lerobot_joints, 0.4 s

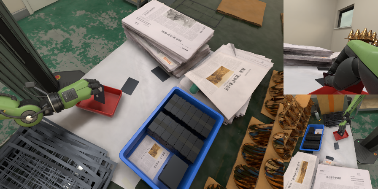R joints -37 48 86 40 64, 340 -338 832, 51 55 -66, 80 -2 60, 0, tips 16 41 124, 17 53 125, 6 45 63, -10 43 56. Torso joints 746. Camera 424 -678 1312, 15 49 -86, 98 -16 7
{"j1.pos": -36.7, "j2.pos": 47.5, "j3.pos": 86.1, "j4.pos": 39.7, "j5.pos": 64.0, "grip.pos": 0, "thumb_x.pos": 15.6, "thumb_y.pos": 41.4, "thumb_z.pos": 123.6, "index_x.pos": 16.6, "index_y.pos": 52.6, "index_z.pos": 124.6, "middle_x.pos": 6.5, "middle_y.pos": 45.1, "middle_z.pos": 62.7, "ring_x.pos": -10.1, "ring_y.pos": 43.5, "ring_z.pos": 55.6, "t1.pos": 745.5}

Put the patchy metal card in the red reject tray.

{"j1.pos": -33.2, "j2.pos": 38.8, "j3.pos": 80.5, "j4.pos": 38.4, "j5.pos": 59.3, "grip.pos": 0, "thumb_x.pos": 16.5, "thumb_y.pos": 47.8, "thumb_z.pos": 121.5, "index_x.pos": 17.7, "index_y.pos": 44.9, "index_z.pos": 121.7, "middle_x.pos": 6.5, "middle_y.pos": 45.1, "middle_z.pos": 63.3, "ring_x.pos": -10.1, "ring_y.pos": 43.0, "ring_z.pos": 56.0, "t1.pos": 746.7}
